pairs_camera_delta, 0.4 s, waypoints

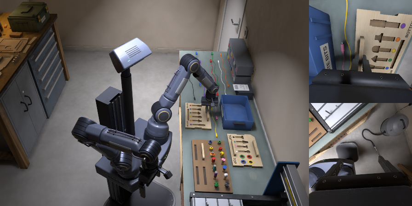R -16 351 1219, 0 75 66, -52 56 -64, 110. L 378 59 2003, 0 73 69, -100 -5 6, 10. Base. Camera 1426, 0 -75 -66

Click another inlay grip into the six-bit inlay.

R: position x=+0 y=+0 z=+0 | L: position x=+0 y=+9 z=+5 rotation rx=+0.0 ry=+0.0 rz=-0.1 grip=-10 | base forward=+0 left=+0 turn_left=+0.0
